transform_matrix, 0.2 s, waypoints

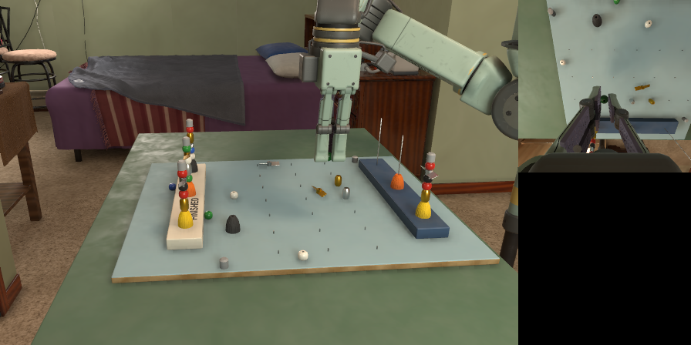R 619 127 132, 2 1 -100, 1 -100 -1, 12. Base. Camera 774 783 355, -7 -93 -37, -100 8 0
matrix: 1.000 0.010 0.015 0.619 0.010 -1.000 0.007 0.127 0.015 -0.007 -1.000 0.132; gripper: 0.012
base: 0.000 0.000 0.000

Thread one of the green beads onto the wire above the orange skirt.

matrix: 1.000 0.009 0.003 0.570 0.009 -1.000 0.004 0.100 0.003 -0.004 -1.000 0.146; gripper: 0.008
